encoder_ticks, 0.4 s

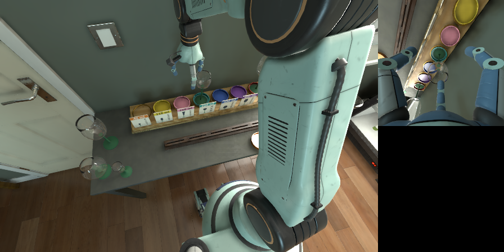R joints -9 22 91 -1 61 9, 504 78 252, -1 0 -100, 100 0 -1, 105, tips 0 -60 147, 52 30 147, -52 30 147. Torso joints 286. Base. Head -14 62. Camera 34 195 717, 45 -11 -88, -24 -97 0
1949,2296,3080,2038,2738,2153,105,0,-60,147,52,30,147,-52,30,147,286,0,0,2048,1891,2756

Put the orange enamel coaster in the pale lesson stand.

2035,2201,3259,2048,2658,2063,105,0,-60,147,52,30,147,-53,30,147,286,0,0,2048,1893,2756
